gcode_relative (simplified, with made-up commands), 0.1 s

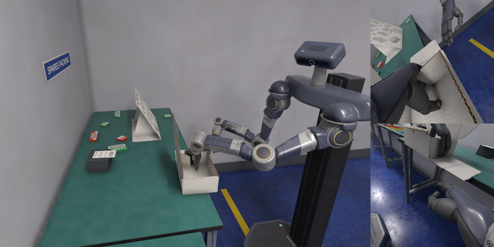R 372 -348 763, -14 44 -89, 85 51 12, 41, tips 32 83 87, 26 137 104, 5 141 110, -17 139 103, -37 119 91. L 568 -145 837, 1 0 -100, -1 100 0, 44, tips 15 -17 124, 21 -76 125, 4 -76 125, -13 -77 122, -27 -79 108. Base. Camera 863 977 1552, -19 -91 -38, -98 20 1

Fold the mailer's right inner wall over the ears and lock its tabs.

T1 G91 G1 X7.6 Y-0.1 Z-0.1 A0.0 B0.0 C0.0 S46.2
T1 M100 (thumb) 1.3 0.0 -0.2
T1 M100 (middle) 0.0 1.6 -1.0
T1 M100 (ring) 0.2 1.0 -1.5
T1 M100 (little) -0.8 1.6 -2.2
T2 G91 G1 X0.0 Y0.0 Z0.0 A0.0 B0.0 C0.0 S42.6
T2 M100 (little) -1.0 0.1 0.1
